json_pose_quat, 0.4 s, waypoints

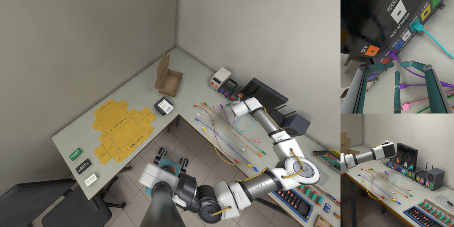R 775 -283 65, 62 -12 -78, -77 10 -63, 23, tips 0 -18 199, 16 9 199, -16 9 199. Base. Camera 164 16 929, 34 16 -93, 42 -91 -1
{"arm": {"position": [0.775, -0.283, 0.065], "rotation": [0.209, -0.616, 0.713, -0.262], "gripper": 0.023, "thumb": [0.000, -0.018, 0.199], "index": [0.016, 0.009, 0.199], "middle": [-0.016, 0.009, 0.199]}, "base": [0.000, 0.000, 0.000]}

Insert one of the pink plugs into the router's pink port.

{"arm": {"position": [0.737, -0.258, 0.065], "rotation": [0.243, -0.779, 0.553, -0.167], "gripper": 0.025, "middle": [-0.017, 0.009, 0.200]}}
